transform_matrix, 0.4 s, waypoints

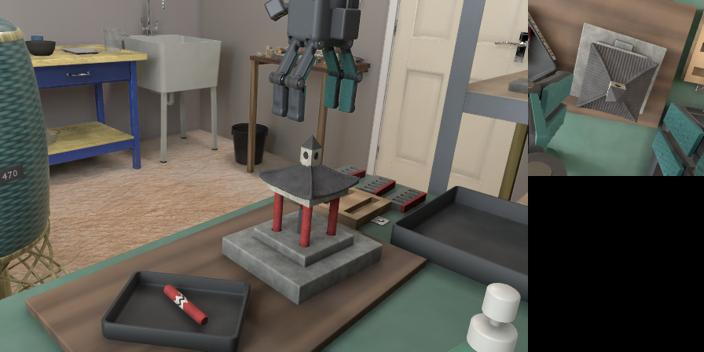R 787 87 252, 0 0 -100, 34 94 0, 90. Camera 1028 -505 387, -44 83 -36, 87 48 5
matrix: -0.942 0.337 -0.002 0.787 0.337 0.942 -0.001 0.087 0.002 -0.002 -1.000 0.252; gripper: 0.090

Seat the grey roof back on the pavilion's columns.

matrix: -0.942 0.337 -0.002 0.787 0.337 0.942 -0.003 0.087 0.001 -0.003 -1.000 0.278; gripper: 0.112
